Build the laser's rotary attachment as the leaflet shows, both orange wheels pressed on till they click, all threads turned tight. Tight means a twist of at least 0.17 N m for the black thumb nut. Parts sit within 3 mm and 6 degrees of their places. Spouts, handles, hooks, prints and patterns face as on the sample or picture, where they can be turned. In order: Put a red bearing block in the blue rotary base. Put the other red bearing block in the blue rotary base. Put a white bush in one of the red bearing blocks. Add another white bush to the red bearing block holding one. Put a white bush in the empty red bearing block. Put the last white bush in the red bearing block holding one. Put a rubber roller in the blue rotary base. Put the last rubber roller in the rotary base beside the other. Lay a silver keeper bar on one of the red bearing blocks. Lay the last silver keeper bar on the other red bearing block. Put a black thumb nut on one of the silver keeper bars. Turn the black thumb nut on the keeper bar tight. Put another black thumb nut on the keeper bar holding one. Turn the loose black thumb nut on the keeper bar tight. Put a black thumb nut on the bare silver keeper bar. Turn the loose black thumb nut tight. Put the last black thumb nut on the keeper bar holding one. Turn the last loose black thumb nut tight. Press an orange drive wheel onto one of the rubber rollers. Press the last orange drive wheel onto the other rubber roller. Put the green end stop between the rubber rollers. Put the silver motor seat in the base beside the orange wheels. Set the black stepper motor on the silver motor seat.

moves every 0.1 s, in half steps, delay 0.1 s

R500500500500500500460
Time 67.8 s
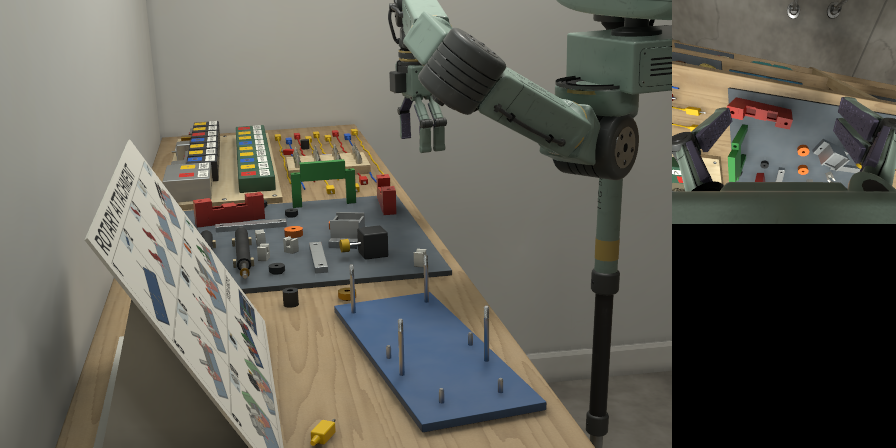C517 R537592662500600500529500404120e546548573

R486500498500500500460
R462500497500500500460
R434500496500500500460
R413502495500500500460
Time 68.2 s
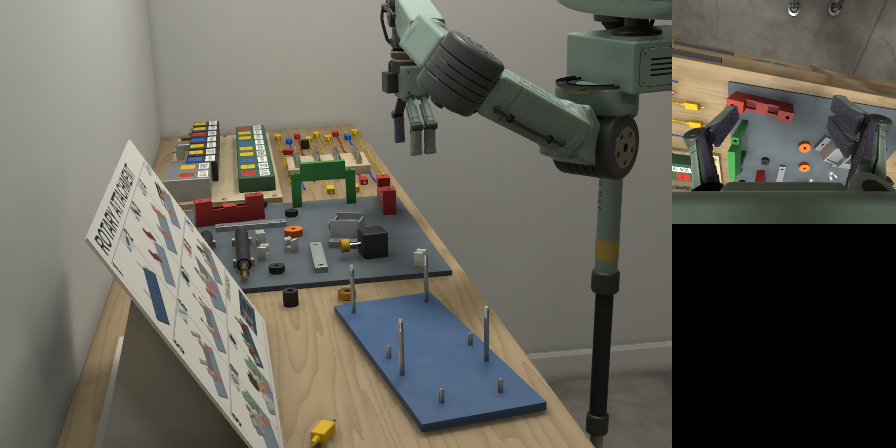C517 R530592661500600500528500404098e545549574

R398502493500500500460
R393502491499500502460
R391500490499498502460
R390500492
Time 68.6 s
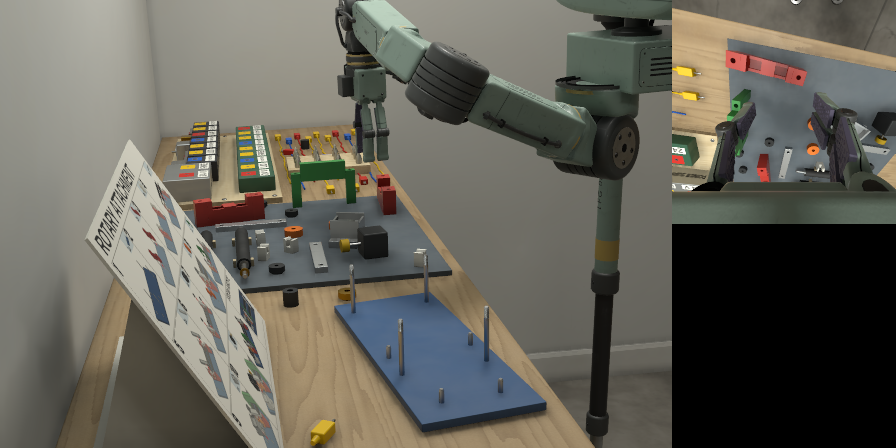C517 R509592659501600500529500404062e540553578

R390500492
R393502491
R392500492
R394500493
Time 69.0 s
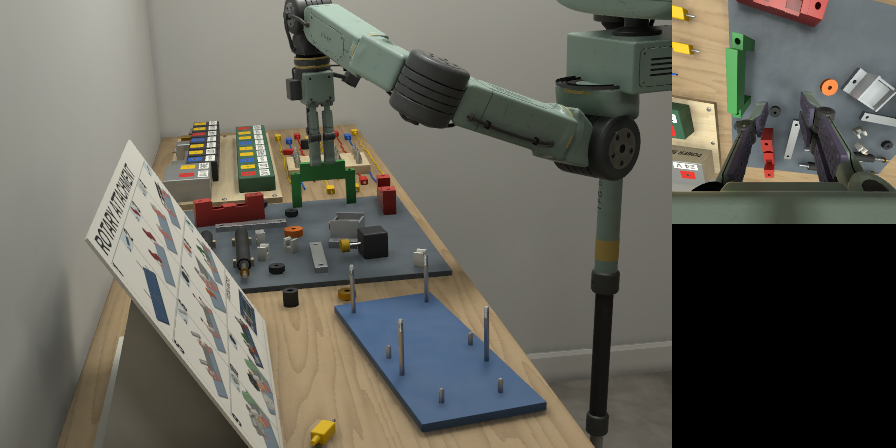C517 R487592658501600500529500404040e534555585

R390502492
R392506492
R398512493
R405518494
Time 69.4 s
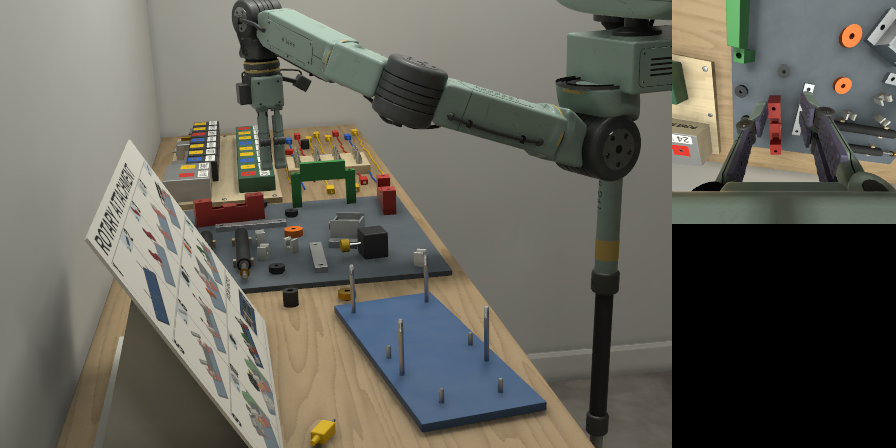C517 R464593656502600500529500404040e527557597

R422526494
R439532495
R458538497
R472540499
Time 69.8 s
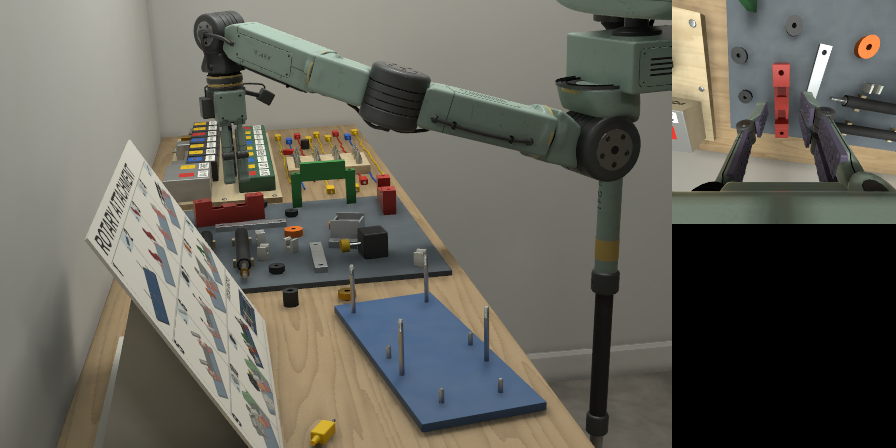C517 R451600655501600500529500404040e524561606

R487532501
hold
hold
R500498500
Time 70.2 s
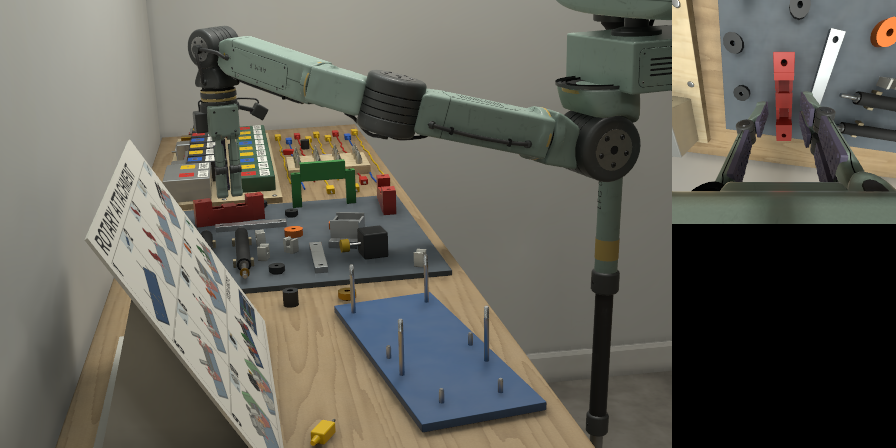C517 R450604655500600500529500404040e523563606

hold
R500502500
R502506501
R502510501
R500512500
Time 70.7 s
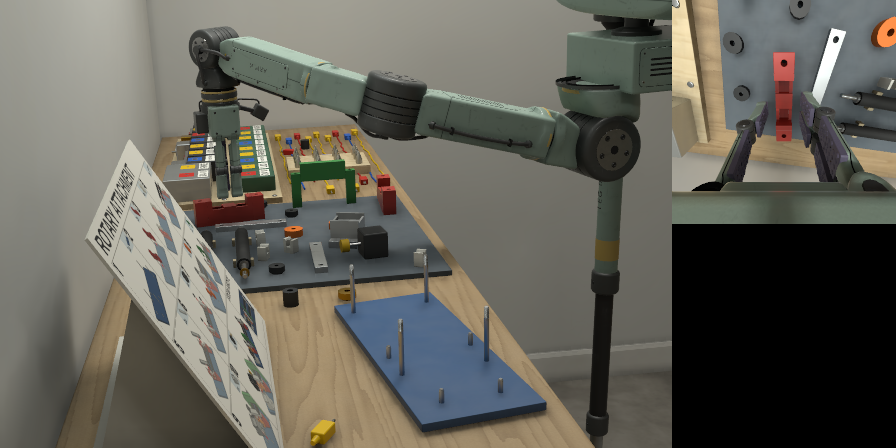C517 R450605655500600500529500404040e523564606

R498512499
R500512500
R500512500
R500512500
